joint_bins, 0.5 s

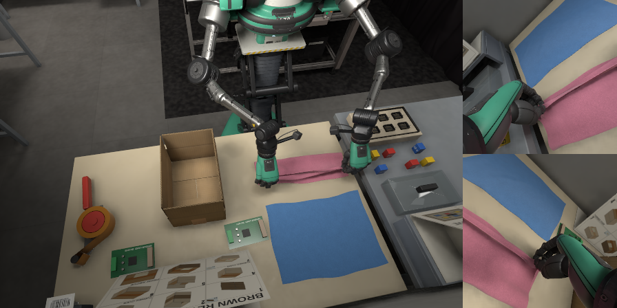R joints 53 25 -51 73 35 -73 35, 600 -148 846, -20 -1 -98, 98 -1 -20, 0, tips 19 50 121, 24 58 126, 4 52 124, -12 50 121, -28 52 109. L joints 63 30 -68 73 46 -67 42, 600 152 845, -20 1 -98, -98 0 20, 0, tips 18 -49 121, 19 -61 126, 4 -51 123, -12 -51 122, -27 -54 109. Torso joints 299. Base. Camera 983 -354 1711, -50 9 -86, 17 99 0

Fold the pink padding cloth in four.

131 123 127 116 129 130 124 0 128 128 128 128 128 128 129 127 128 128 128 128 128 128 128 129 122 128 117 130 130 122 0 128 128 128 128 128 128 128 128 128 128 128 128 128 128 128 128 128 128 128
